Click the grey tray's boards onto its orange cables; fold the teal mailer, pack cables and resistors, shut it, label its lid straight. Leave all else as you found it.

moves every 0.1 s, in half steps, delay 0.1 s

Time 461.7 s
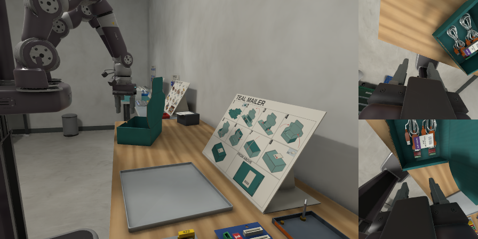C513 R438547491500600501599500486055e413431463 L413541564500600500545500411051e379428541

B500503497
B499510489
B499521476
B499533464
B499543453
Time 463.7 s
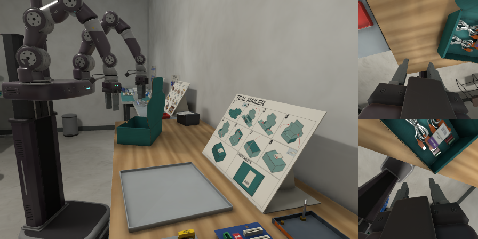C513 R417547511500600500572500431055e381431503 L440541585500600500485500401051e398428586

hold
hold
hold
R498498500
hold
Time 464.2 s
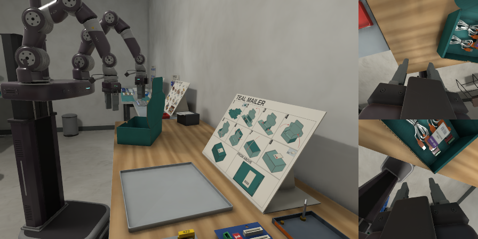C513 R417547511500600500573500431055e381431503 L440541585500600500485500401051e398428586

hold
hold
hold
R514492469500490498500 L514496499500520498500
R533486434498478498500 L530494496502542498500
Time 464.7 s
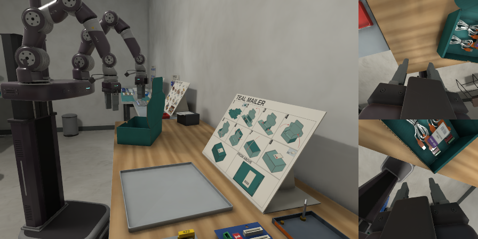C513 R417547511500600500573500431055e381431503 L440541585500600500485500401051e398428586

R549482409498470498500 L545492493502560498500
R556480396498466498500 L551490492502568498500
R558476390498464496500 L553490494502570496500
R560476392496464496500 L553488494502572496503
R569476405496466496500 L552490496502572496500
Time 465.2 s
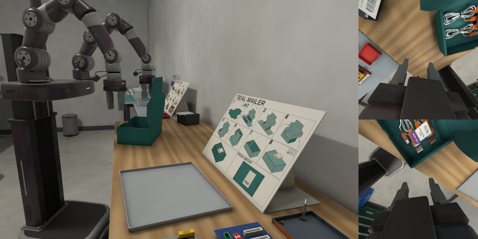C513 R430542488502600501588498453055e384431490 L452539583502600501437502422051e403432585

R582478422496466496500 L554490496502572496500
R599480439496468496500 L554490496502572496500
R605482459494472496500 L555490494502570494500
R589486492496480496500 L555492492502570494500
R563492519498490496500 L555490486502568496500
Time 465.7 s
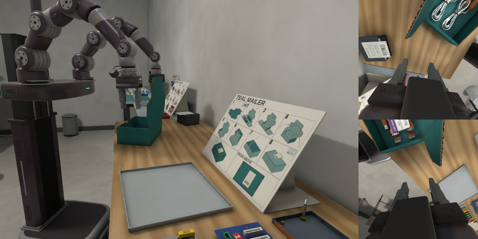C513 R453537469505600500598495481055e394439481 L467536582505600500403505478054e409437585

R531496520 L542492475502546498500
R509496513498498498494 L527494464500522498495
R503498520 L509498455
R503498538500500498491 L498498450500502498490
R505498548 L491498451
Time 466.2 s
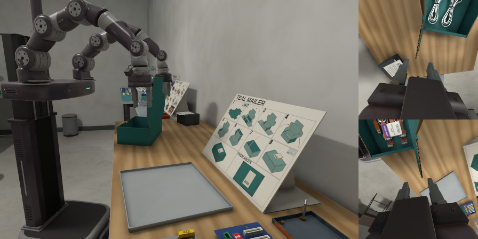C513 R462536474506600499599494486049e399444483 L476535574506600499401506514049e414442581

R505498546500500500460 L491498455498500498460
R502498530500500500460 L494498471498500500460
R499498512500500500486 L497498490500500500486
hold
hold
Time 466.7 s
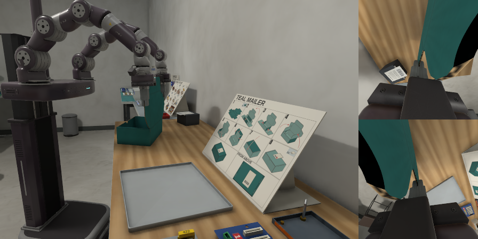C513 R463536482506600498599493486002e399444488 L475535565506600500401506515002e413442576

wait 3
R500498506
hold
Re508494501 Le502504498
hold
hold
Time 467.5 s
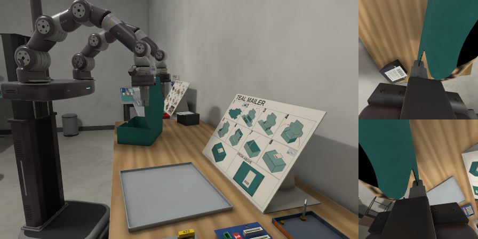C513 R463536482506600498599494486001e400443488 L475535565506600500401506515002e413442576

R491498507502514500500 L490498495498484500500
R483498511504536500500 L480498495496462500500
R475500516506558498500 L471498492496442502500
R468500522506574500500 L465498487494428504500
R468498528506578500500 L463498481494422504500
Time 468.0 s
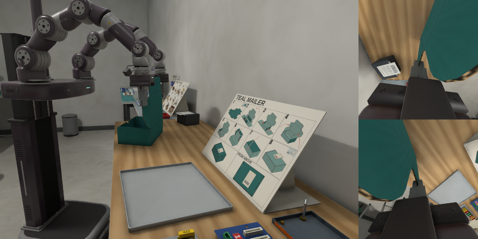C513 R460536483506600498592494462001e399441488 L472535565506600500401506489002e412440576

R472498530506580502500 L466498477494420504500
R477498534506580502500 L468498474496420504500
R481498537506578502500 L470498468496422504500
R485498539506578500500 L474496466496422504500
R489496541504578500500 L479496462496422504500
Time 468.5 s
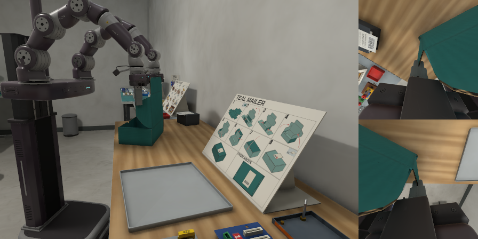C513 R454537490504600499542497409001e396438492 L464536561504600501434503425002e408437574

R495496538504570500500 L484498467496430504500
R500498532504558500500 L490498471496442504500
R494502522502538494500 L487502481496462496500
R483508513499514482500 L478506492495484486500
R471512508498502474500 L470510500494498475500
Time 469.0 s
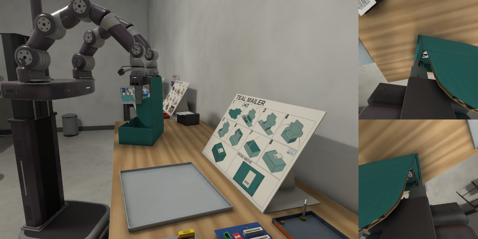C513 R453537498503600500485500401001e395437495 L461536553504600500486501401002e406437570

R463516507500498468500 L462514503492502471500
R463522509502496466500 L462518503488504469500
R467526512507494464500 L464522501484504469500
R469528514507494464500 L468526498484504467500
R471530508501496462500 L470526502492502465500e496504494
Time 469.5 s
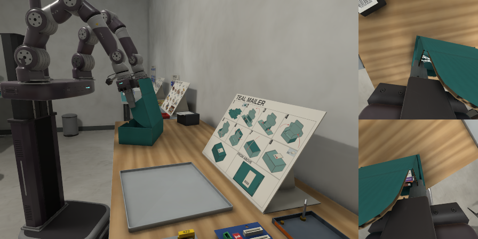C513 R445542499531595500485505401002e386432496 L453541554530595492487496401002e397431572

R471532510495504464500 L468528500499496464500e502516478
R471534512488510465500e519530537 L470530496503492464500e497514484
R475534510489506463500 L476532498501496462500e511548465
R479534509491500463500 L480532501499500462500
R483538507492496465500 L480536499499504464500
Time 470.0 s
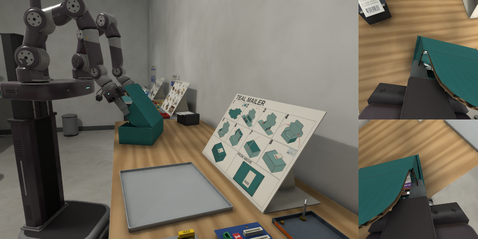C513 R439551500561579492483503402001e387438502 L447550555561579491489498401002e397437567

R485538507493496463500 L484534497497504464500
R486536505494498470500 L484532497498504468500
R490530505494498473500 L486526497498504472500
R494518506495496484500 L490516497499504482500
R496508504 L494506496
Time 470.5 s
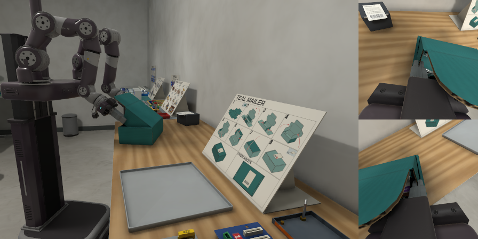C513 R436560500581557488484503401001e394458508 L444559556581557489488498401002e403458558

R498502504496498498500
hold
hold
R500498504496498500522 L498498494502504500522
hold
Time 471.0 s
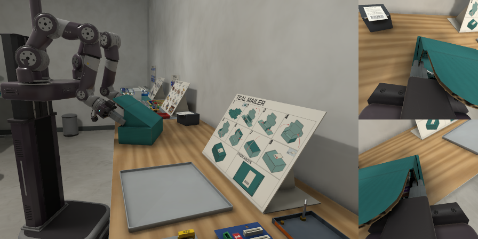C513 R435561500583555488484503401001e395461509 L443560556583555489488497401002e403462557

hold
hold
L498498502
R480484505500498500500 L484488505
R451462511 L463472511500498500509
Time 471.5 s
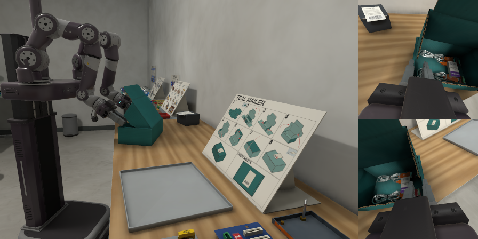C513 R435561501583554488485501401023e395461509 L443560555583555488487498401024e403461557

R448460502508484499503 L466468528497508508500
R467476484522464498506 L488478549492526522514
R488486473534450496500 L512488553492542529500
R496486470538446495500 L521492542496550526500
R492480467537442491504 L520494532502556522513
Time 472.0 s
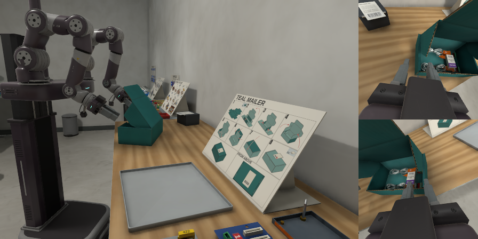C513 R427555499583554514507515401029e392456489 L439555564572564473471492404047e406450578

R492470471520438475500 L523498514511568515500
R497460482499436456505 L532504498521582510514
R507450492488436443500 L539510491526590506500
R514446499483438437504 L541512489528590504513
R516442503481438432500 L539512489528590504500
